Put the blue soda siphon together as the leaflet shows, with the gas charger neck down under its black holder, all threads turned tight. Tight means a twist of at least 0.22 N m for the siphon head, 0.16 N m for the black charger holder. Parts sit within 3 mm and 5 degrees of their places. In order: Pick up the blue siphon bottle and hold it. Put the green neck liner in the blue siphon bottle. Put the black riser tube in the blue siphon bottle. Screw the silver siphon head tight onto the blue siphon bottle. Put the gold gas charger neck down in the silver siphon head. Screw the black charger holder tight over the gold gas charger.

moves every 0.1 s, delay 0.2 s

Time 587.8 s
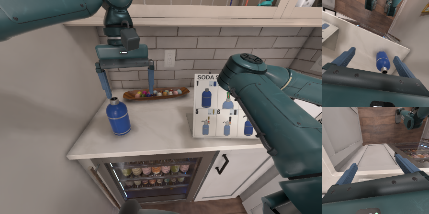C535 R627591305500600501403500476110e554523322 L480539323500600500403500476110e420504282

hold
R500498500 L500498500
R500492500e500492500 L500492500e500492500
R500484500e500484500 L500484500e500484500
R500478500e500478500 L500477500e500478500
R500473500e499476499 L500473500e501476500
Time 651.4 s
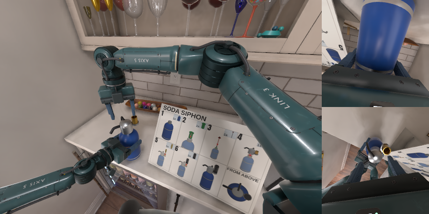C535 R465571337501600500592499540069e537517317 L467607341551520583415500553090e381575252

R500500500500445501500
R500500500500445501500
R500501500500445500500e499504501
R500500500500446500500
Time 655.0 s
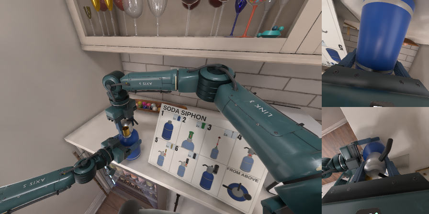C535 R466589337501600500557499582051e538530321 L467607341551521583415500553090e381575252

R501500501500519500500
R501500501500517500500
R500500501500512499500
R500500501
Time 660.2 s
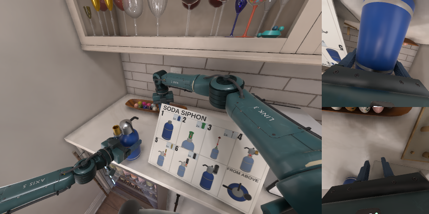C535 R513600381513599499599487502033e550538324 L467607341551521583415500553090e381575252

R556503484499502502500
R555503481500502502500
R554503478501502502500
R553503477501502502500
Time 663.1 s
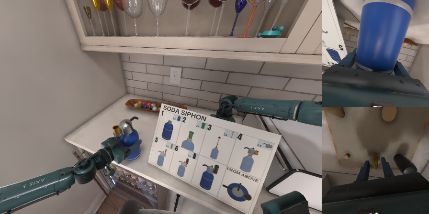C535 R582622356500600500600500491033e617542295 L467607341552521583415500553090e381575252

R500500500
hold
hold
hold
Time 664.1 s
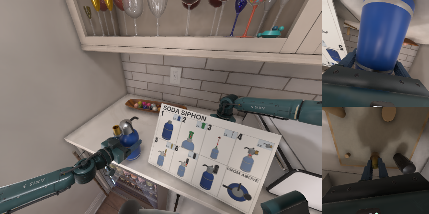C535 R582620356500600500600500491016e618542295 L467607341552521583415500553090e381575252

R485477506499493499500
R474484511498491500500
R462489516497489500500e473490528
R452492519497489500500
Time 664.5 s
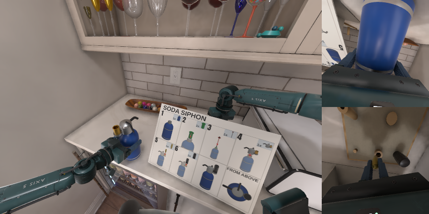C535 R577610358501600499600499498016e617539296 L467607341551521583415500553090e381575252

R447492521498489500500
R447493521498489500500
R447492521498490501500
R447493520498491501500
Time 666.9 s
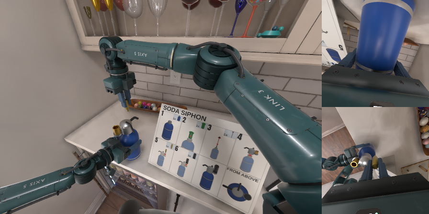C535 R465564347502600505549495587016e533518316 L467607341551521583415500553090e381575252

R486504467497489501500
R492508481498492500500
R497506493499495500500
hold
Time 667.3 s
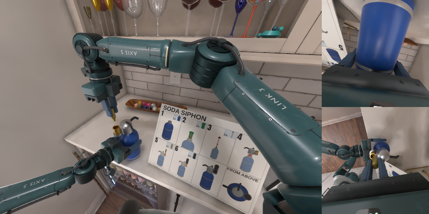C535 R458564331500600501534499594016e531516314 L467607341551521583415500553090e381575252

hold
R502505499
R504510498
R503514498
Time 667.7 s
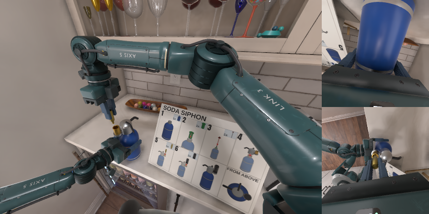C535 R457565330500600500531500595016e530517314 L467607341551521583415500553090e381575252

R501514499
R501516500
R501517500
R500515500
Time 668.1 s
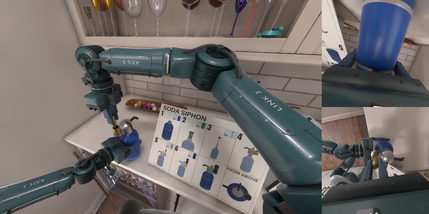C535 R458571329500600500531500595016e532519316 L467607341551521583415500553090e381575252

R499512501
hold
R499502501
hold
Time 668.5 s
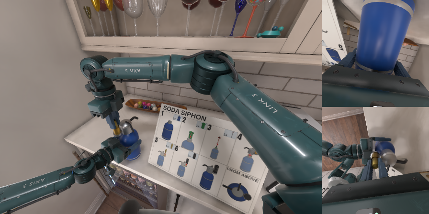C535 R459576329501600500531500595016e532521317 L467607341552521583415501553090e381575252

hold
R499501501500500500515
hold
hold
hold
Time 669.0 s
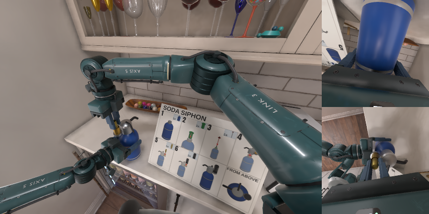C535 R459577329501600500531500595023e532522317 L467607341552521583415500553090e381575252

R500495500
R500487500
R501479500501499500519
R504472501501496500500
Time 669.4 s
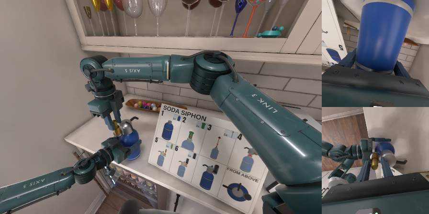C535 R458575329501600500531500595031e532522317 L467607341552521583415500553090e381575252

R512471504501492499500
R524476507502488497500
R537482511504486496500
R547485515506486494500e537485502
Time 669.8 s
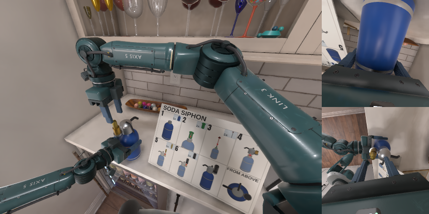C535 R462564330502600502523498597050e533517316 L467607341552521583415500553090e381575252

R553486518507486493500
R554487519506486493500
R555489520506486492500
R555491521507487491500
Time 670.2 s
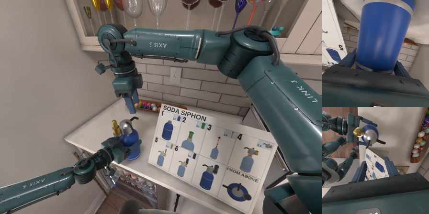C535 R482558336509599511502489599050e548511317 L467607341552521583415500553090e381575252

R555493521507487490500
R555493521507487490500
R555495521507487490500e540498491
R555499521507488490500e540500489
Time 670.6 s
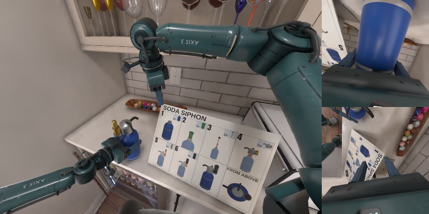C535 R505554345518596523480481596050e566510316 L467607341552521583415500553090e381575252

R554503520507490491500
R553509520506492492500
R552514520505494494500
R551518519505496496500
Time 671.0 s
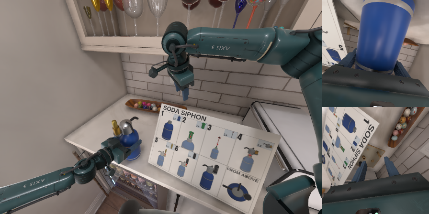C535 R528555353525590536462476589050e583510311 L467607341552521583415500553090e381575252

R550522517505499498500
R548525515505501500500
R547527513506503502500e535521479
R547528511506505505500
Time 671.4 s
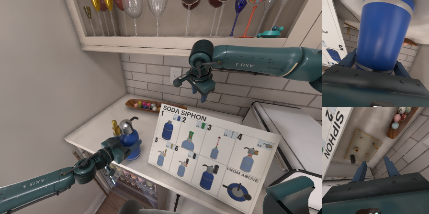C535 R550563361528586543456471585050e600518306 L467607341552521583415500553090e381575252

R546530507505506507500
R545533503503507508500
R543534497500508509500
R541537490495508510500
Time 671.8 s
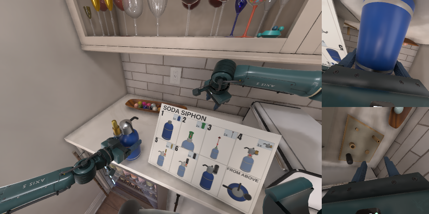C535 R569576364525585547465462586050e615528296 L467607341552521583415500553090e381575252

R539538482488507511500
R537538476482505511500
R536535473478505512500
R534531473475505512500
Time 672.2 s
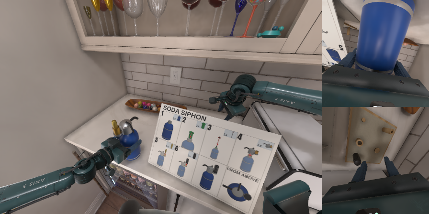C535 R586591359516592535480468593050e625538284 L467607341552521583415500553090e381575252

R527525478478505510500
R517519487485504507500
R508512494493503503500
hold
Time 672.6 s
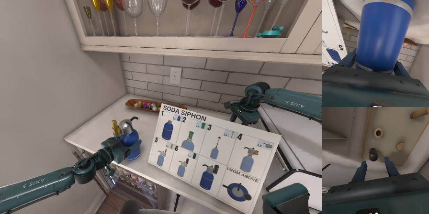C535 R599604349501600504490496599050e628542278 L467607341552521583415500553090e381575252

R500501499
R500500500500500500500
hold
hold
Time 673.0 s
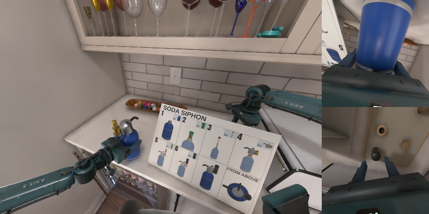C535 R600606348500600500491500600050e627542279 L467607341552521583415500553090e381575252

R500505501
R499511502
R499517502499500499500
R500520501
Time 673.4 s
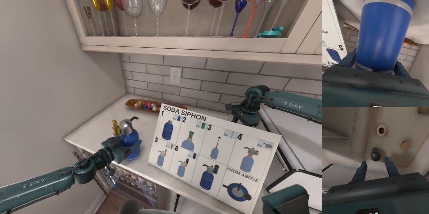C535 R600607348500600500491500600050e627542279 L467607341552521583415500553090e381575252

R500522500
R500521500e497500504
R500518500e497498504
R500513501
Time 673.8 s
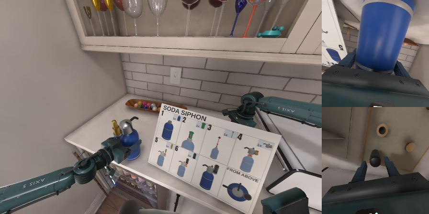C535 R600616349501600499491501600050e626543281 L467607341552521583415500553090e381575252

R500508500
hold
hold
R500499500500500500472
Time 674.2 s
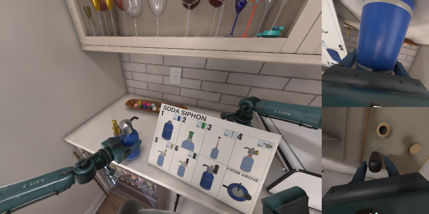C535 R600620349501600499491501600050e626542283 L467607341552521583415500553090e381575252

hold
hold
hold
hold
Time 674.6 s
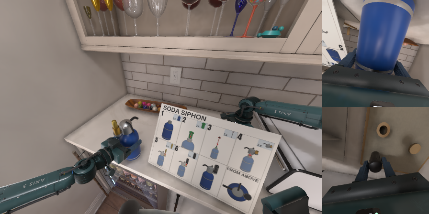C535 R600620349501600499491501600034e626542283 L467607341551521583415500553090e381575252

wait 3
R500492500
R499483501
R497474503502499501500
R492470505505498501500
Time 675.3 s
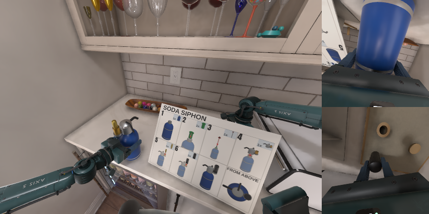C535 R600619349501600499491501600032e626542282 L467607341551521583415500553090e381575252

R482468512512496502500
R472467520518495502500
R464464524523493502500
R460461525526492502500
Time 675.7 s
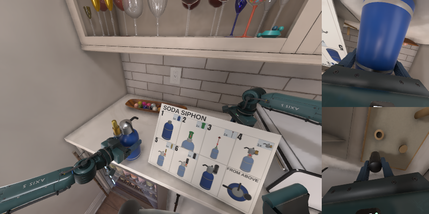C535 R596607351499600508488492599032e627542279 L467607341551521583415500553090e381575252

R459459522525490500500
R459458518521487498500
R457459512515484494500
R457461506510482490500e487480521
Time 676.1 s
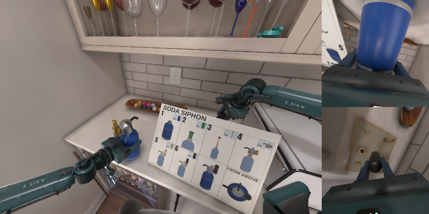C535 R581591361495591541478459588032e628541278 L467607341551521583415500553090e381575252

R456462500505480487500e482475526
R457463496501479485500
R455465492497478484500
R455465491496478484500
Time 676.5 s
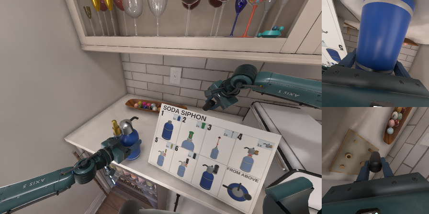C535 R563574365494584554451450572032e623534286 L467607341551521583415500553090e381575252

R456466489495479485500
R456467487495479485500
R454470485494478486500e460467519
R452472484493477487500
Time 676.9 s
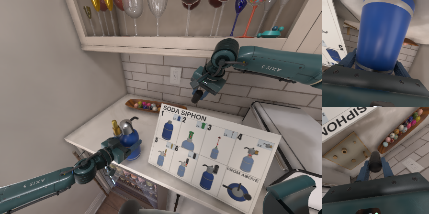C535 R544559361497588548421469553032e610522299 L467607341551521583415500553090e381575252

R451476483491477488500
R449482482490476489500
R447488480489475490500
R446493479489475492500
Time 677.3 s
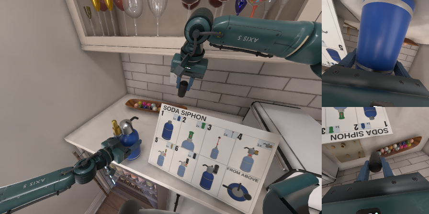C535 R524547354501593538404490526032e592509306 L467607341551521583415500553090e381575252

R446498478489475494500
R445503478489475495500e449497508
R446506478490476496500
R446508478491477497500
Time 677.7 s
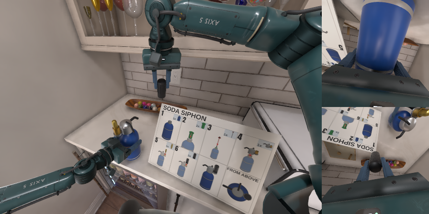C535 R501543346502597523401504490032e570505312 L467607341551521583415500553090e381575252

R446510478492477499500
R447511478492477499500
R450513479493476500500
R455514482494477500500
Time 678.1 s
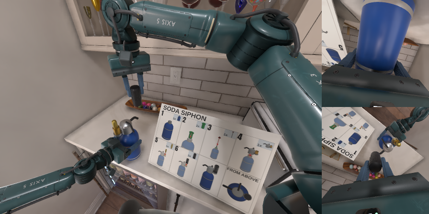C535 R478547337501600509410505456032e549507314 L467607341551521583415500552090e381575252

R469513488496480501500
R483511494498485501500
R495506499499492501500
R499502500500497500500
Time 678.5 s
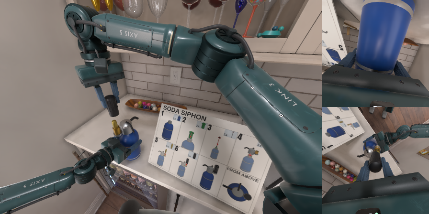C535 R460552329501600500430501429032e531512313 L467607341551521583415500553090e382575252

hold
hold
R501505500501500500500
R501509499501500499500
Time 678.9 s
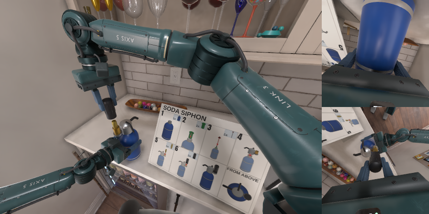C535 R458554329500600500435500424032e530514313 L467607341551521583415500553090e381575252

R501513499501500499500
R501514499
R501516500e503503503
R500518500
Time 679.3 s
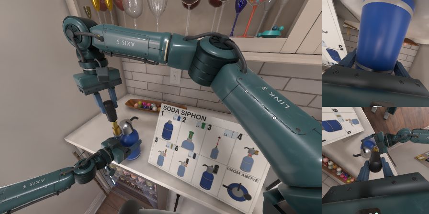C535 R458557328501600501436501424032e530515313 L467607341552521583415500553090e381575252

R500520500
R500521500
R500520501
R500518500
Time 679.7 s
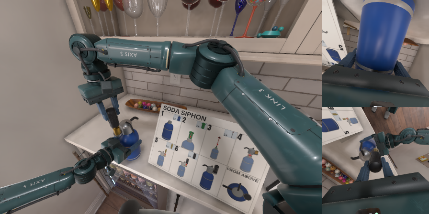C535 R458565328501600501436502424032e531517315 L467607341552521583415500553090e381575252

R501514500
R500510500
R500506500
hold
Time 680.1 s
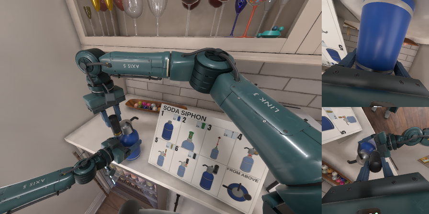C535 R458572329501600501436502424032e532521317 L467607341552521583415500553090e381575252

hold
R500503500500508500500
R500503500500518500500
R500503500500532499500
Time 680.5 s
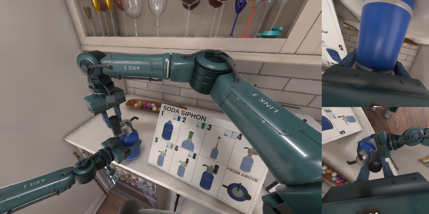C535 R458573329501600501435502424032e532521317 L467607341552521583415500553090e381575252

R500503500500543499500
R501503500500550500500
R501503499500553500500e500491497
R500503499500554499500
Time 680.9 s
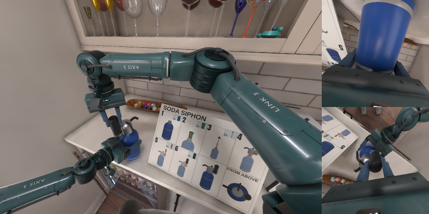C535 R458573329501600501406501465032e532520316 L467607341552521583415500553090e381575252

R500503499500554499500
R500503499500554500500
R500503499500554500500
R500503499500555500500e497490495
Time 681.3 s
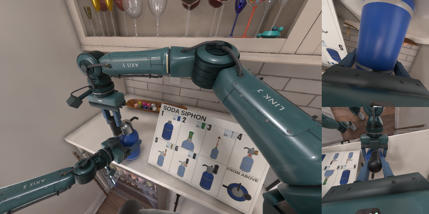C535 R459573329501600501409501540032e531517315 L467607341552520583415500553090e381575252

R499503499500555500500
R499503499500555500500
R499503499500554500500
R499503499500554500500
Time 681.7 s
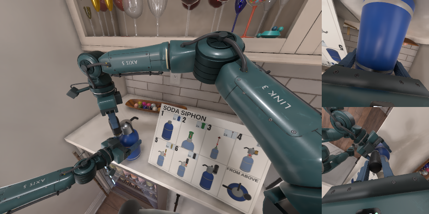C535 R459573329501600501464500593032e531513313 L467607341552521583415500553090e381575252

R499503499500554500500e495489492
R499503499500554499500
R499503500500554499500
R499503500500555500500
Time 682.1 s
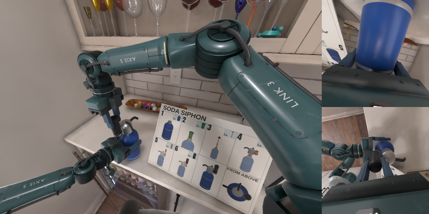C535 R459573329501600500540499592032e530509311 L467607341552521583415500553090e381575252

R499503500500555500500
R499504500500554499500
R499504500500554499500
R499504500500554499500e492489488
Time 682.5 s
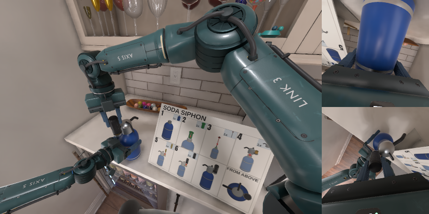C535 R458573329500600500593499537032e529505308 L467607341552521583415500553090e381575252

R500504500501554499500e494493493
R500504501500553499500e497498497
R500503501500550500500e499501500
R500503501500538499500
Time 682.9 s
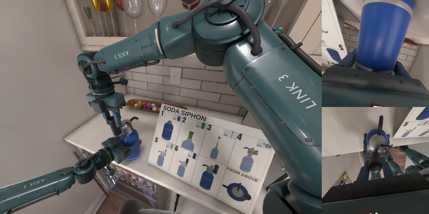C534 R458573329500600501592500462032e527501304 L467607341552520583415500553090e381575252

R500503501500525499500
R500503500500513499500
hold
hold
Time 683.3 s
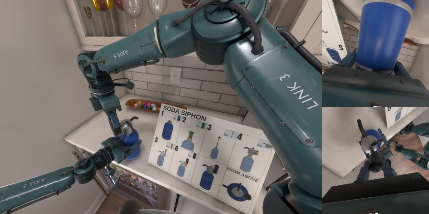C535 R458573329500600501564501423032e526500303 L467607341552521583415500553090e381575252

R500503501500500499513
hold
R500503500
hold
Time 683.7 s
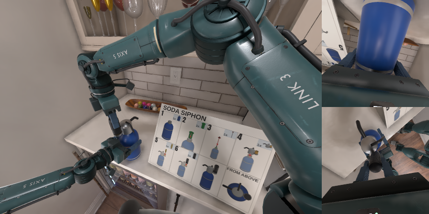C535 R458573329501600501562501422039e526500303 L467607341552521583415500553090e381575252

R500500499500499500500
R500499500500492500500
R500499500500482500500
R500499500500467500500
